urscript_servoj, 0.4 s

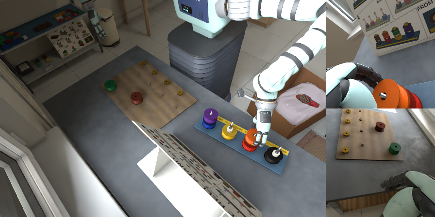R joints 40 94 -25 105 143 -94 12, 423 -366 901, -45 -3 -89, 64 69 -34, 81, tips 13 -10 103, 18 89 104, 3 90 105. L joints 109 120 -125 116 -145 54 -111, 414 556 832, 0 0 -100, -73 -68 0, 49, tips 13 -9 105, 20 -71 105, 5 -70 105. Torso joints 162. Base. Camera 873 617 1500, -38 -47 -80, -72 70 -7
servoj([0.7001, 1.6372, -0.4320, 1.8251, 2.5003, -1.6342, 0.2061]) # right
rq_move(0) # right
set_thumb([0.013, -0.010, 0.103]) # right
set_index([0.018, 0.089, 0.104]) # right
set_middle([0.003, 0.090, 0.105]) # right
servoj([1.9041, 2.0874, -2.1882, 2.0295, -2.5384, 0.9390, -1.9293]) # left
rq_move(101) # left
set_thumb([0.013, -0.009, 0.105]) # left
set_index([0.020, -0.071, 0.105]) # left
set_middle([0.005, -0.070, 0.105]) # left
set_torso([0.162])
set_base([0.000, 0.000, 0.0000])

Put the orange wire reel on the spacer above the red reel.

servoj([1.8981, 2.0787, -2.1971, 2.0262, -2.5490, 0.9273, -1.9068]) # left
rq_move(84) # left
set_thumb([0.013, -0.006, 0.105]) # left
set_index([0.020, -0.074, 0.105]) # left
set_middle([0.005, -0.073, 0.105]) # left
